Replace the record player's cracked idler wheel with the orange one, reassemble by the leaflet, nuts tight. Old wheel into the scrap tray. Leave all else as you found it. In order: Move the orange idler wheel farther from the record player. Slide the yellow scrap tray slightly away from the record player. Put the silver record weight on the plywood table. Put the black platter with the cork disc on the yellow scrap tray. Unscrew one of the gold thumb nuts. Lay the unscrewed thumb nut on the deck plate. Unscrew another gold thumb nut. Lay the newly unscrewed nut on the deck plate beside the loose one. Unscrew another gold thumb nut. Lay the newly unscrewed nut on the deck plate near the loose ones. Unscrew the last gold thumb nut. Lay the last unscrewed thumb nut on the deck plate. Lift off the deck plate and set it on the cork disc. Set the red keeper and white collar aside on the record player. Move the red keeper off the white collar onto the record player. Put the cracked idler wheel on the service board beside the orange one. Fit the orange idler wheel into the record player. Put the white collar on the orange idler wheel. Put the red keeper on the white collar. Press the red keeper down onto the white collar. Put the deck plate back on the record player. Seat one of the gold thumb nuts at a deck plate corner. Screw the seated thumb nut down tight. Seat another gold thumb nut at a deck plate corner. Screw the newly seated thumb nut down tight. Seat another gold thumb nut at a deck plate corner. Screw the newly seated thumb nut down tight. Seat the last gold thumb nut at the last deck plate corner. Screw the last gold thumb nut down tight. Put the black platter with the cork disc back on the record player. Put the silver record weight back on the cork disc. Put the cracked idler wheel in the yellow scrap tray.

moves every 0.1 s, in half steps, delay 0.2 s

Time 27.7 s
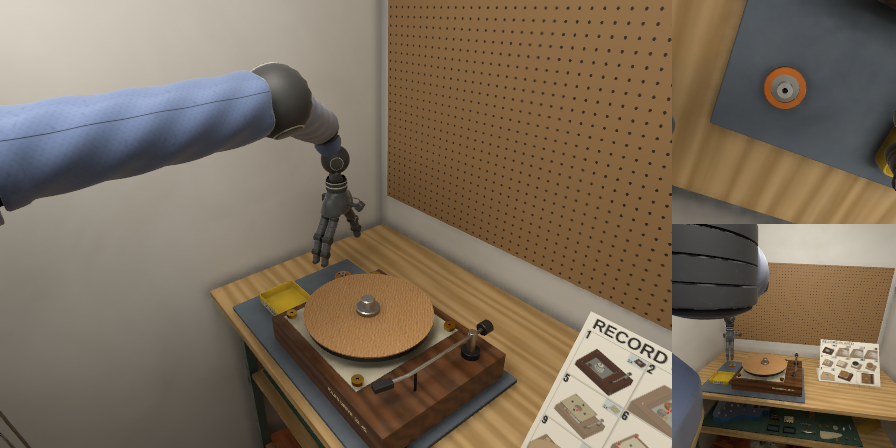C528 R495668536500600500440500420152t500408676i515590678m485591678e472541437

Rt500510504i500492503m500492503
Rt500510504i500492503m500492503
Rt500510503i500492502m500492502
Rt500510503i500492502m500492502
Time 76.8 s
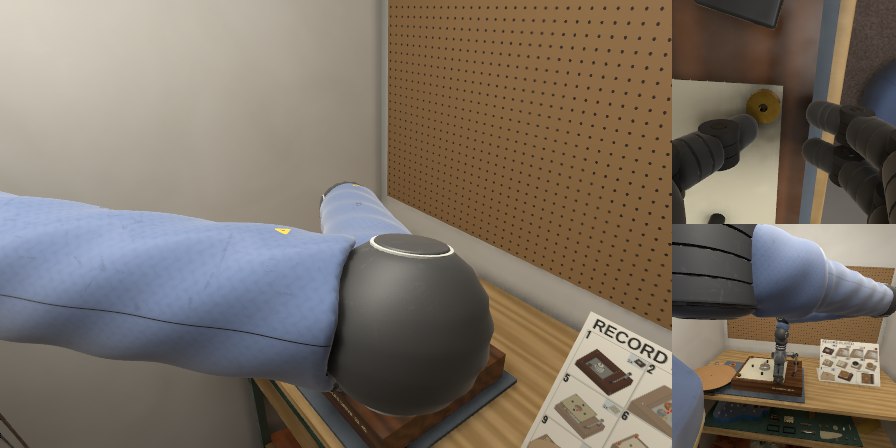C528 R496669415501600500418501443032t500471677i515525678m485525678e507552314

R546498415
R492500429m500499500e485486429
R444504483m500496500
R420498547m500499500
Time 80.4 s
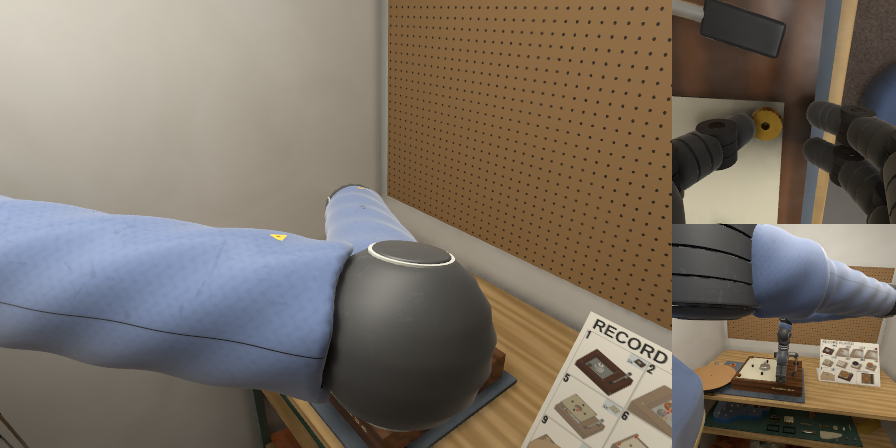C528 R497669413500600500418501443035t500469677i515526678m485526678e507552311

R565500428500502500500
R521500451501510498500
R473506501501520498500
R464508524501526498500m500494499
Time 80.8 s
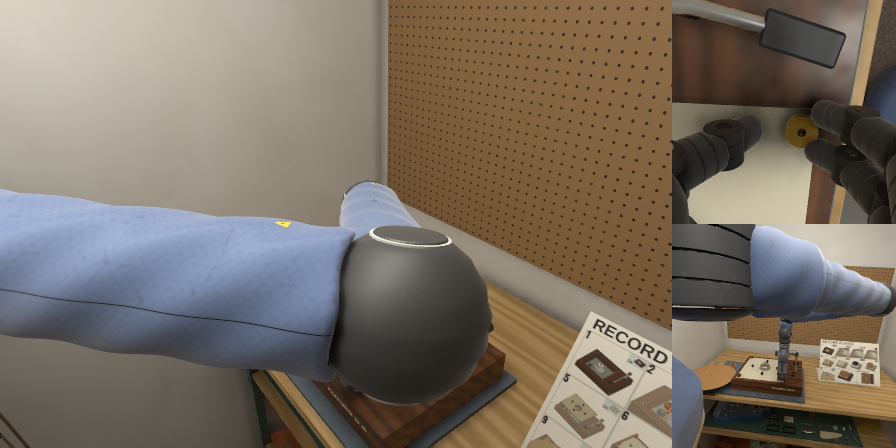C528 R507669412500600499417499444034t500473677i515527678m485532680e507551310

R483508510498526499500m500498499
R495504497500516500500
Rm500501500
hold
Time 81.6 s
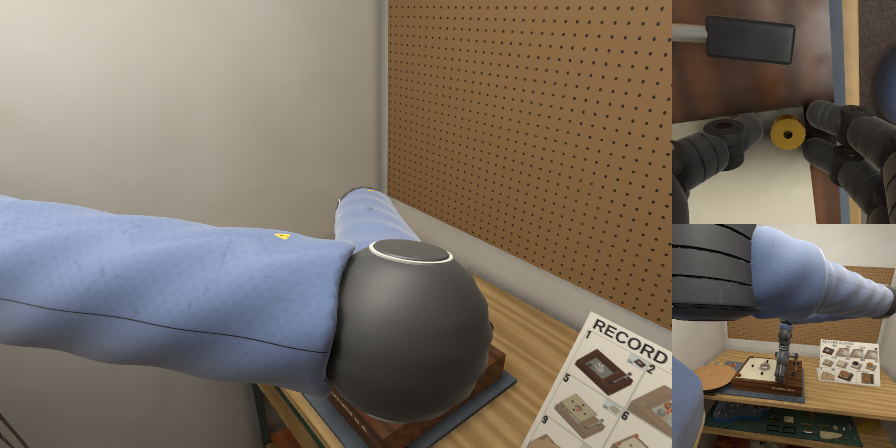C528 R503671413500600500408500460030t500473677i515526678m485525678e507553311

R497498501t500505500i500495500m500495500
Rt500505500i500495500m500495500
Rt500505500i500495500m500495500
Rt500501500i500499500m500499500
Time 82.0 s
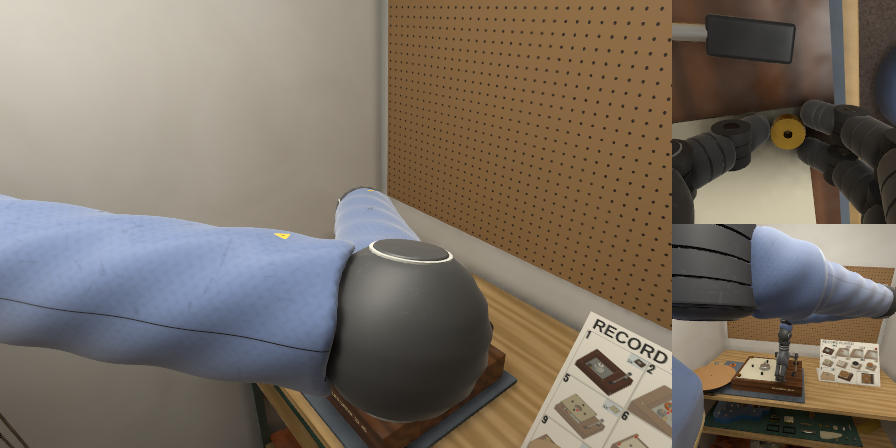C528 R503671413500600500408500460019t500479677i515521678m485520678e507553311

Rt500506497i500496498m500496498
Rt500511495i500492497m500492497
Rt500515494i500490496m500489496
hold
R496500499i500490496
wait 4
R496500499500498500500
R496500499500488500500
R496500499500478500500
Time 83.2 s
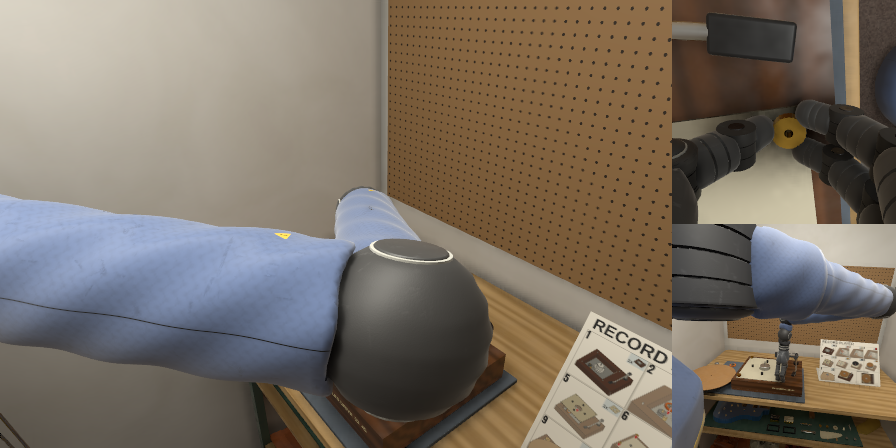C528 R503671413500600500408500461013t500482676i515518677m485517678e507553311

R496500499498474499500
R496500499498474499500
R496496499500482500500
R497492498500490500500
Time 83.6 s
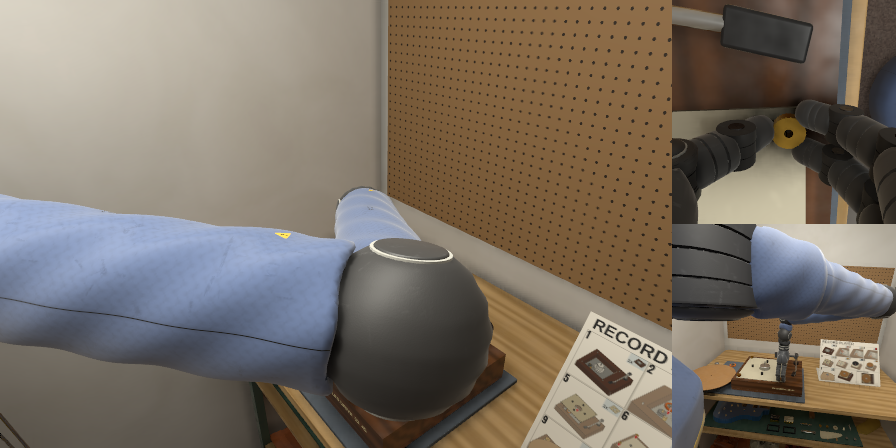C528 R503671413500600500414500449013t500482676i515517677m485517678e507553311

R497488498
R497482498500500500500
R498476499500502500500
R497478501
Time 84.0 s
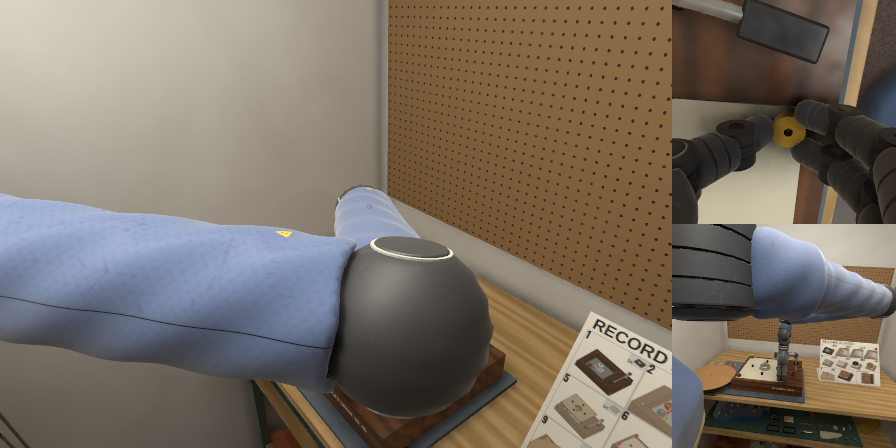C528 R503671413500600500419500442012t500482677i515517677m485516678e507553312

R499480502500502500500
R497480505e501486498
R494486520e505480521
R491494535e509478540
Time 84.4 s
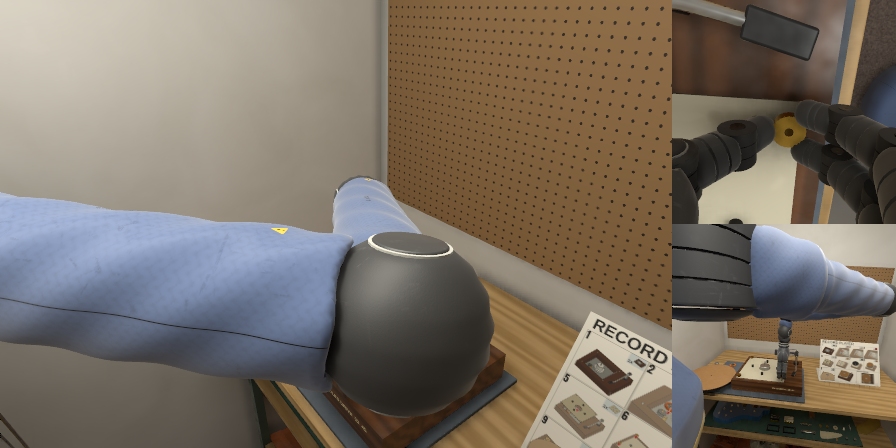C528 R503666413500600500418500443012t500483676i515517677m485516678e507551310

R491502542e510486550
R490512539
R493518524
R496524509
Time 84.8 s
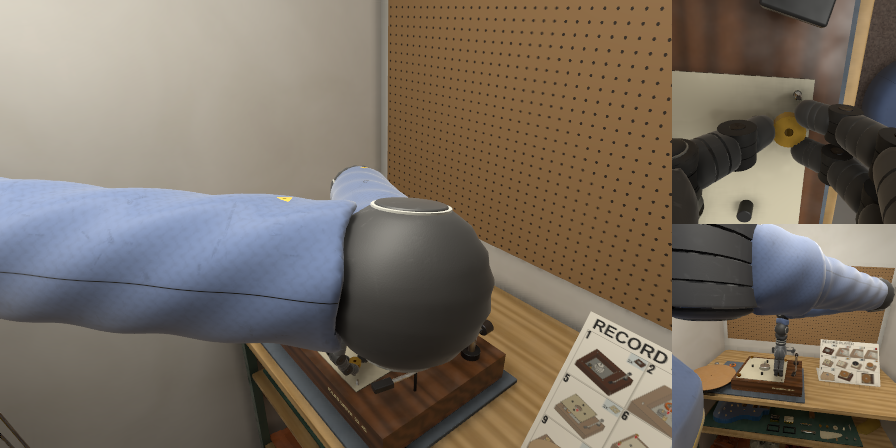C528 R502665419500600500418500443012t500483676i515517677m485516678e508547318

R497524501
R496522499
R496514499
R497506501
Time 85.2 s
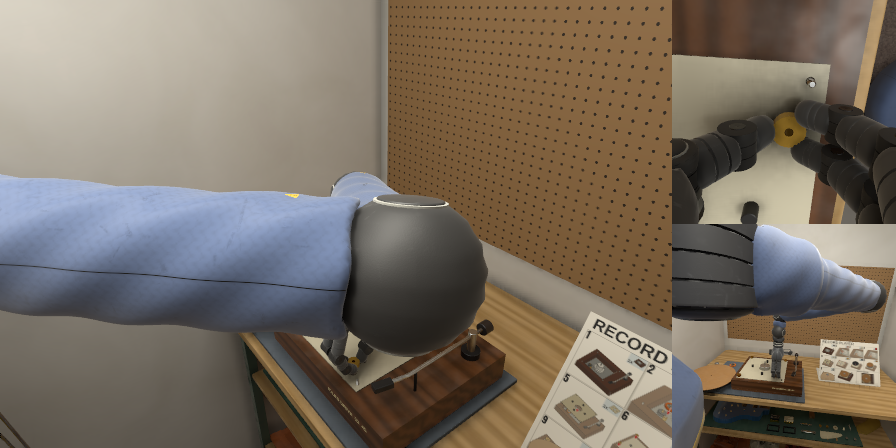C528 R502669422500600499418500443012t500483676i515517677m485516678e509549322

hold
hold
Rt500510496i500493498m500493497
Rt500503499i500498499m500498499
Rt500499500i500501500m500501500
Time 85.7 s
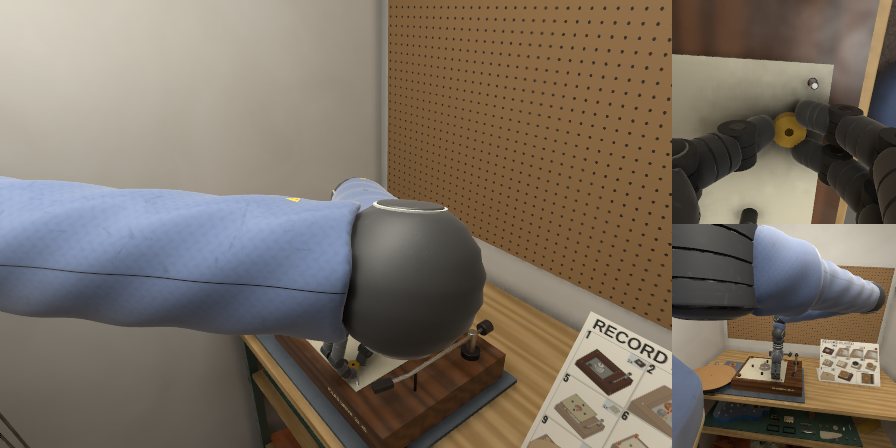C528 R501671423500600500418500443012t500483676i515517677m485516678e509550322

Rt500498500i500502500m500502500
Rt500496500i500503500m500503500
Rt500496500i500504500m500504500
Rt500492500i500507500m500506500
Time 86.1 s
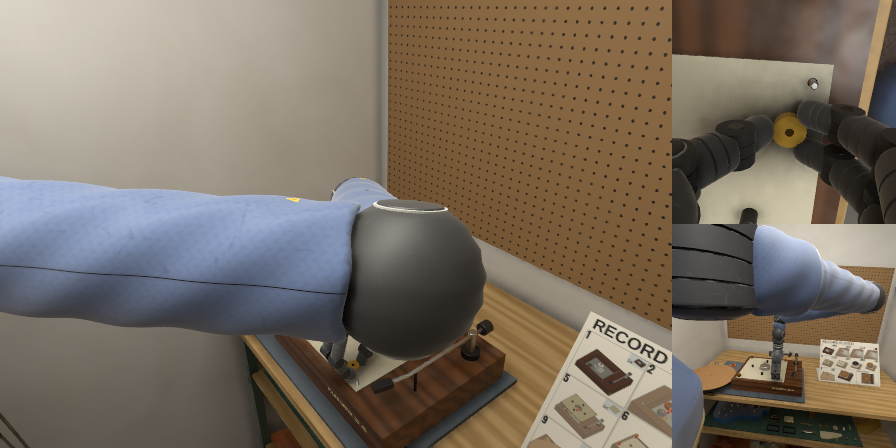C528 R501671423500600500418500443015t500481676i515519678m485519678e509550322

Rt500491500i500504500
Rt500492500
Rt500497500
R497496501t500501500
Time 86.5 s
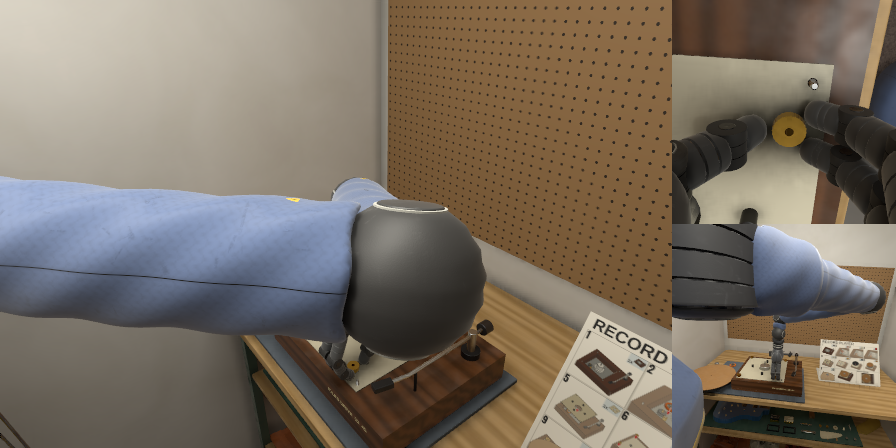C528 R501671423500600500418500443028t500474676i515525678m485524678e509550322

R502474501t500503500i500498500m500498500
R511456505t500507498i500495499m500494498
R539464517t500501500i500501500m500501500
R570482528
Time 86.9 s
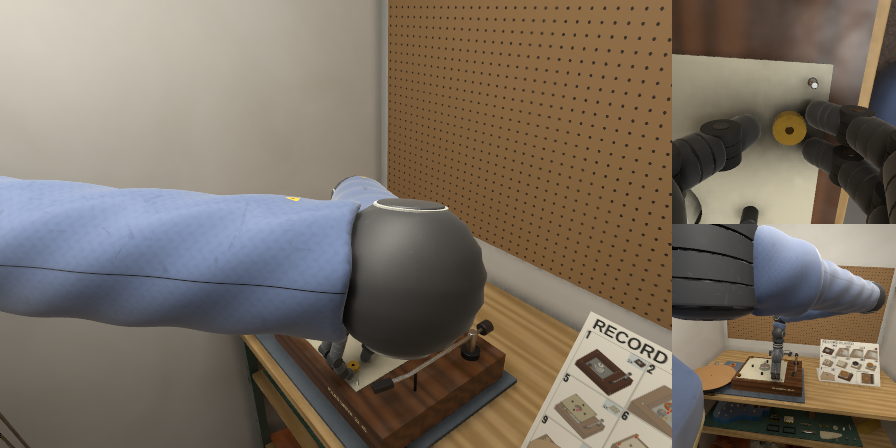C528 R502669423500600500418500443030t500472676i515525678m485525678e509550322

R590494539i500503501e505494539
R593498541e504492544
R596500541e504492551
R597500539
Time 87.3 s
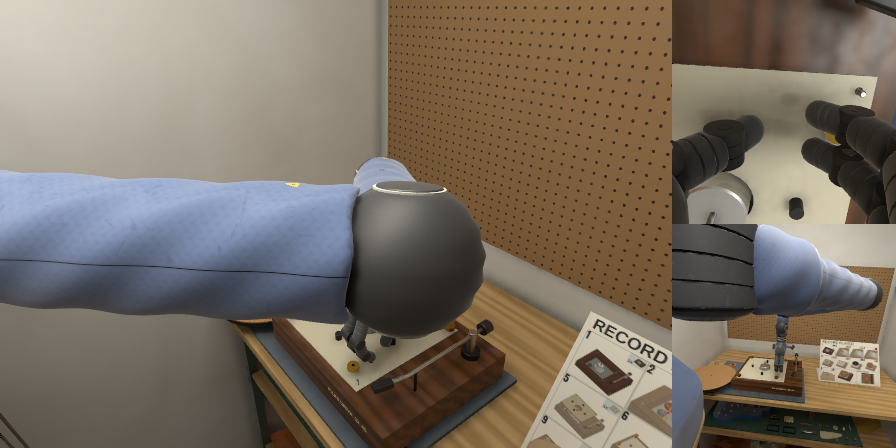C528 R515664428499600500418499443029t500474676i515525678m485525678e509547326

R597500539e504488565
R596498541e502478572
R596496541501500496500e499488572
R592498539e497502573
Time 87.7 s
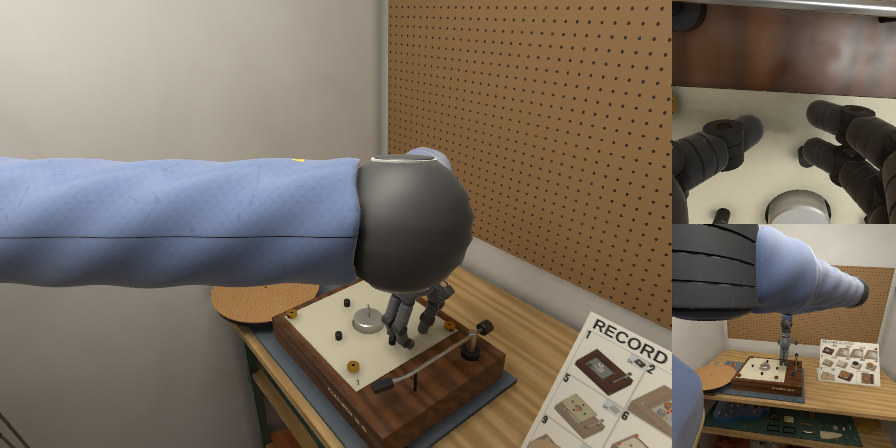C528 R536665437498600499418498443030t500473676i515526678m485526678e510546339

R572508529e495506564
R551518520
R527526511
R504532501
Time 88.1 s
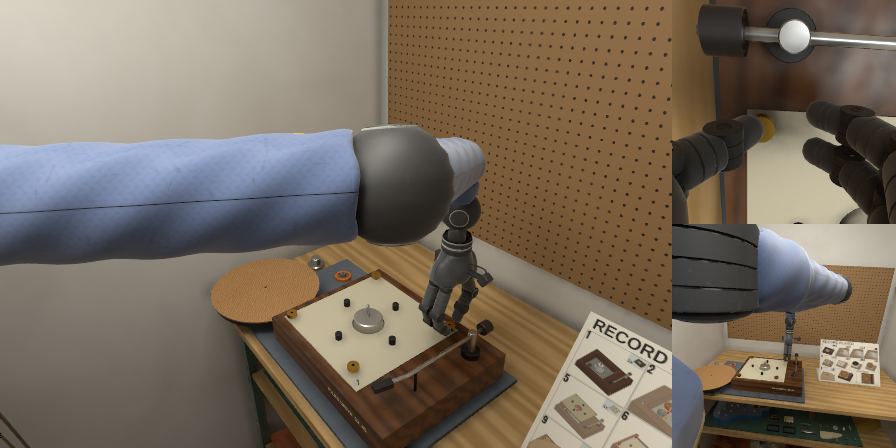C528 R555665445499600499418499443030t500473676i515525678m485526678e510544354

R487522484
R472508476
R449498518
R435498567
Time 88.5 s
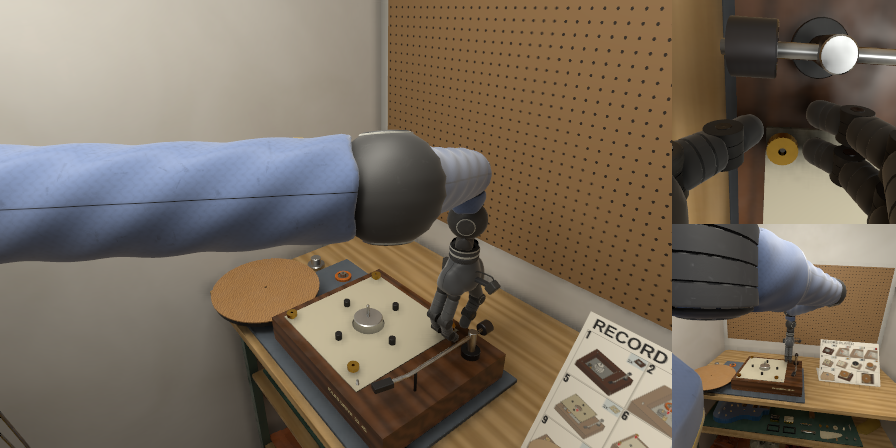C528 R558670445500600499418499443030t500473676i515525678m485526678e509547356

R471500585
R528506555t500506499
R568498486t500502500e494498523
R566498424e506492463
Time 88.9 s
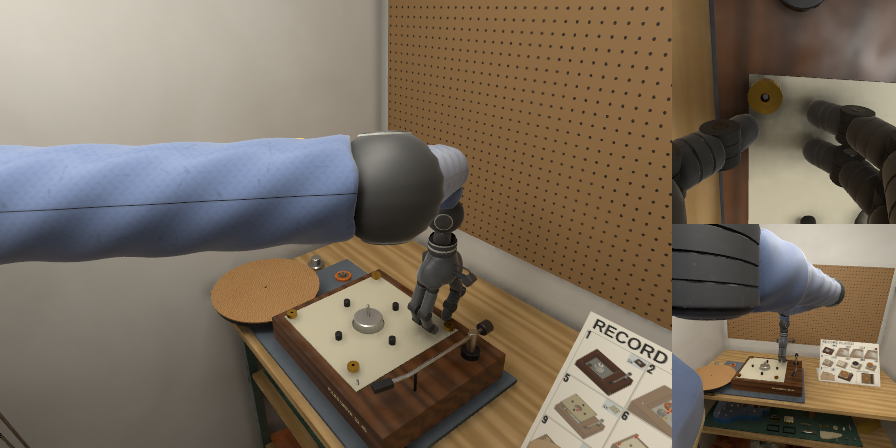C528 R550670454501600500418500443031t500472677i515526678m485526678e509548362

R523498412i500491498
R469500445t500499500m500493499
R428500517
R423498571i500500499
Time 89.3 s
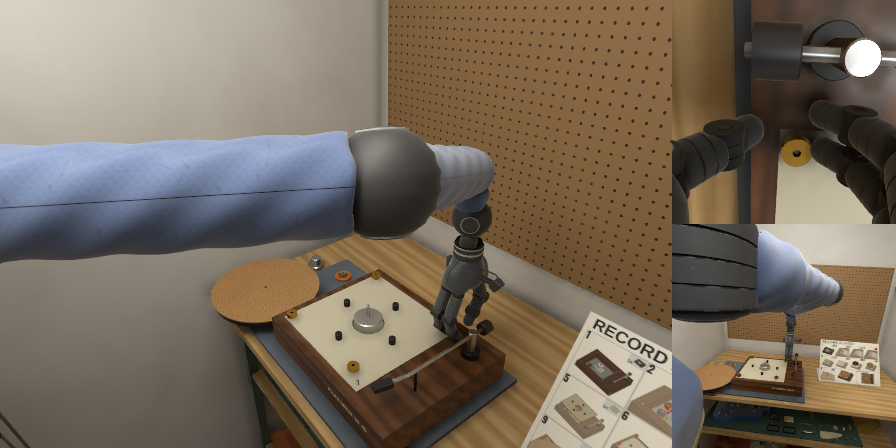C528 R561670445500600500418499443032t500474677i515527678m485529679e509547358

R470500583i500501500
R529506554t500505499i500501500
R568500481t500502500
R565498428t500501500
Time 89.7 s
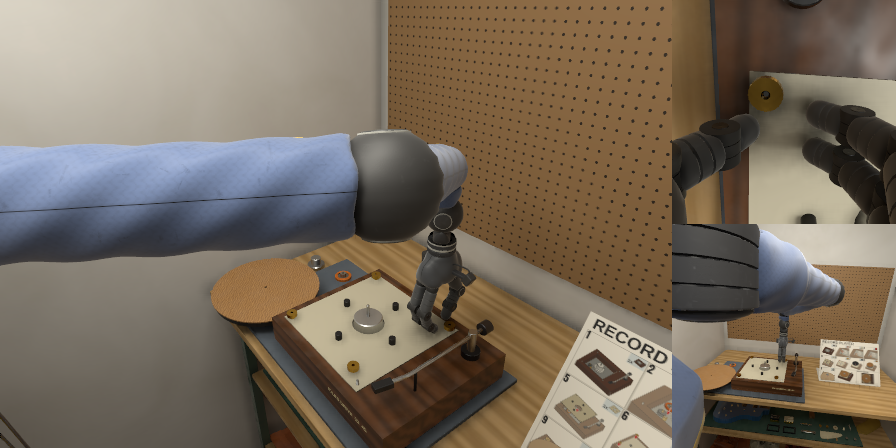C528 R550670455501600500418500443032t500471677i515525678m485525678e509548362

R524498446i500491499e506494463
R476498500e501494491
R464498524i500499500m500493498e498498506
Re498500503
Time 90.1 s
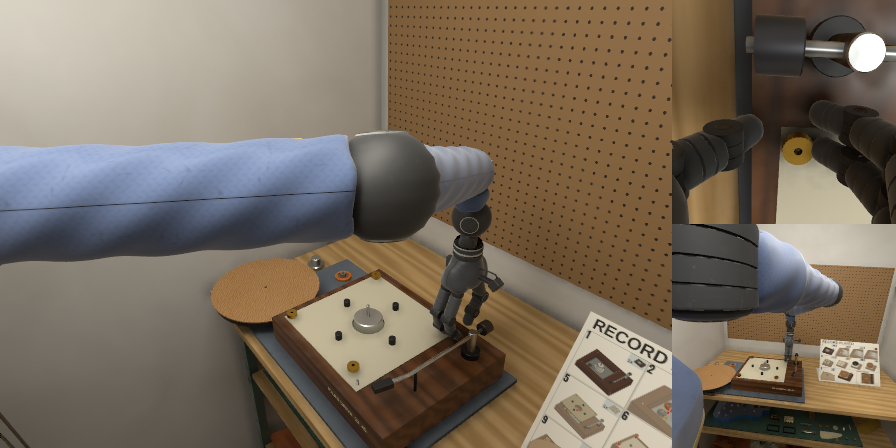C528 R561670448499600500418499443033t500473677i515527678m485531679e509548361

Rm500499500
Rm500501500
R496498499
hold
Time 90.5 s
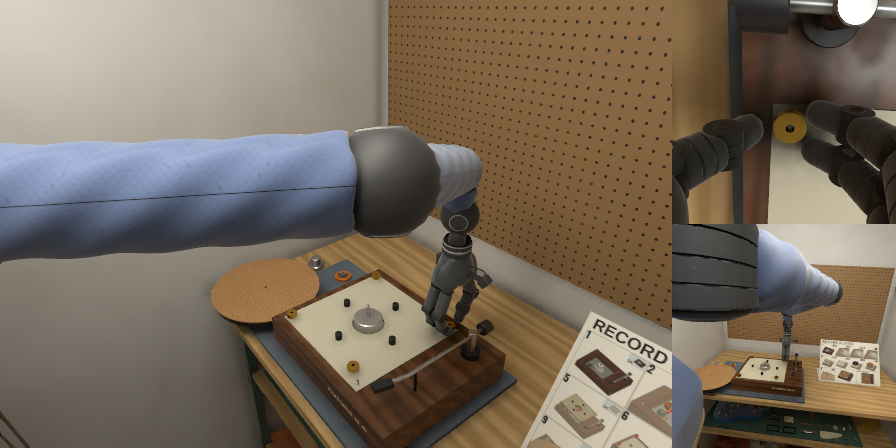C528 R557670450500600500418500443030t500473677i515526678m485525678e509547361

R494498501
hold
R496498499
hold
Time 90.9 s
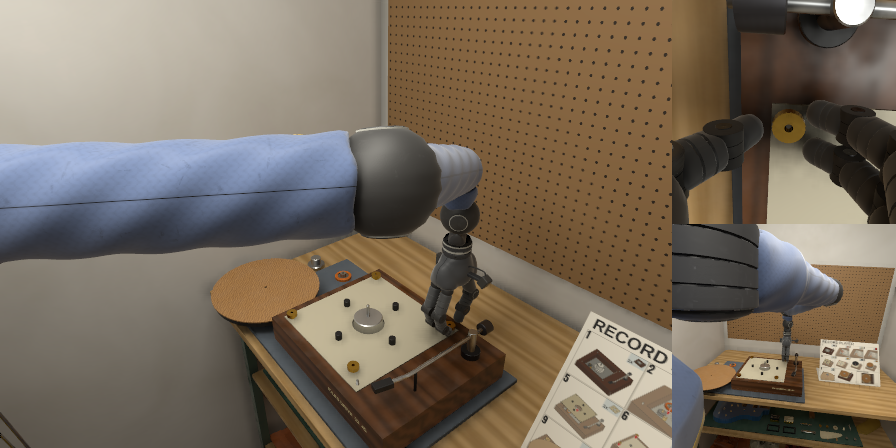C528 R557670450500600500418500443030t500473677i515526678m485526678e509547361

hold
R496498466
R491498443
R462498489
R441498559
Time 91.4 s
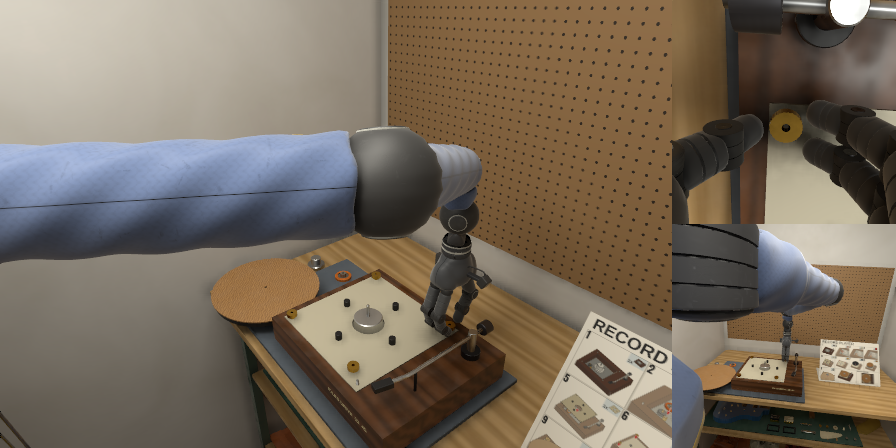C528 R556670448500600499418500443030t500473677i515526678m485526678e509547358

R470502586
R529508556
R566500485
R564496423e507496461
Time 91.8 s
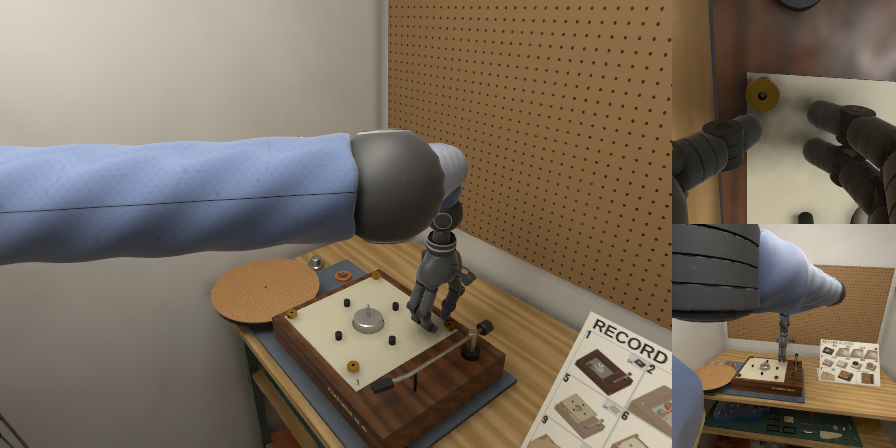C528 R550669454501600500418500443030t500473676i515526678m485526678e509547361

R522498414i500494499e509492426
R466500450m500496500e506490434
R427500518
R426498570
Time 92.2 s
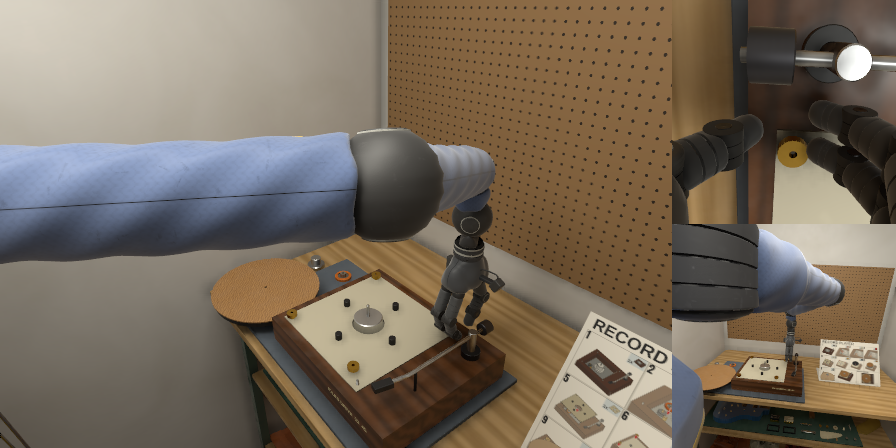C528 R561669444500600500418499443032t500473676i515527678m485527678e509547357

R469500585
R531508555
R569500484
R564498423
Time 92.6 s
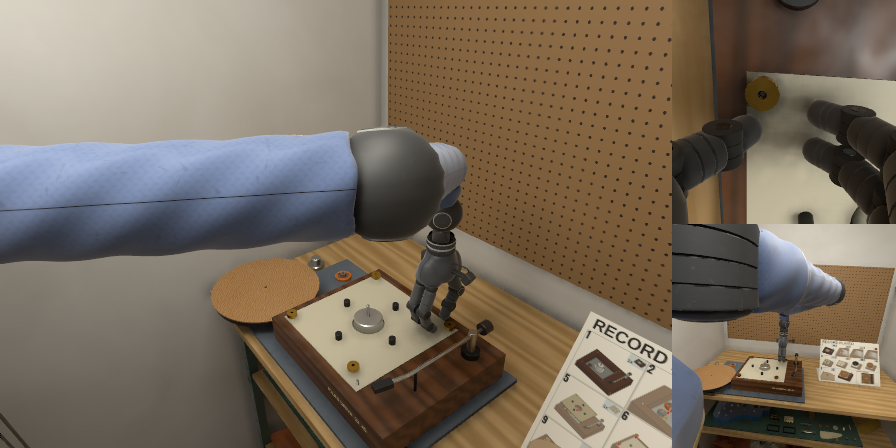C528 R550669454501600500418500443030t500473676i515526678m485526678e509547361

R522496414
R466500450
R427500518e502496487
R426498570e495500543
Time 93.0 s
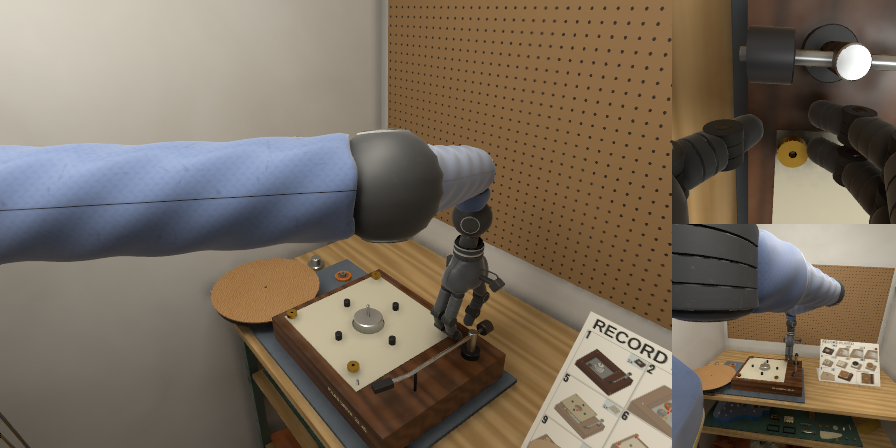C528 R561669444500600500418499443031t500473676i515526678m485527679e509547357

R470500583e489506577
R530508552e488510579
R569498484
R566498424
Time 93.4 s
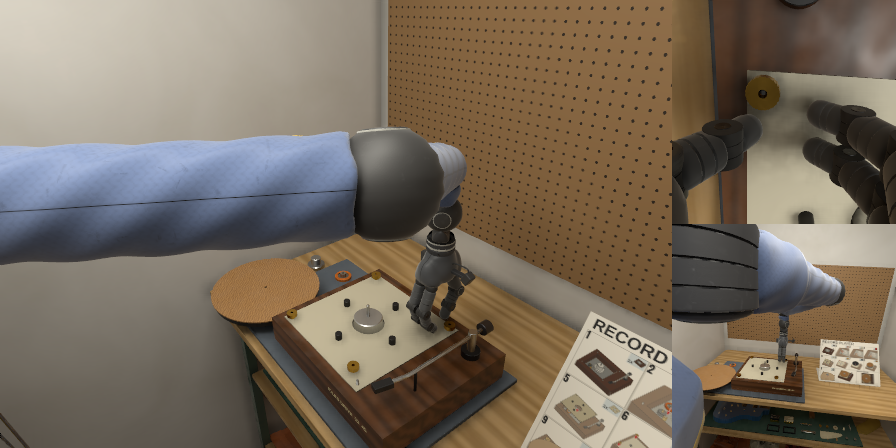C528 R550669454501600500418500443031t500473676i515526678m485526678e509547361

R522496414i500494499
R467500449
R427500518
R426498570
